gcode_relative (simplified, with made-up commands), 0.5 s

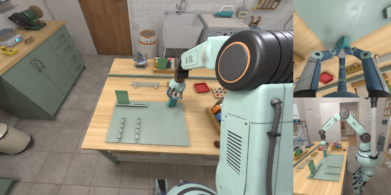R 515 62 110, 0 0 -100, 87 49 0, 17, tips 0 -16 146, 14 8 145, -15 8 146. Base. Camera 47 214 683, 62 3 -78, 5 -100 0

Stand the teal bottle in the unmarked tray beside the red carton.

G91 G1 X0.1 Y-2.0 Z13.9 A0.0 B0.0 C0.0 S1.9
M100 (thumb) 0.0 1.0 -0.2
M100 (index) -1.0 -0.7 -0.3
M100 (middle) 2.6 -1.8 -1.5
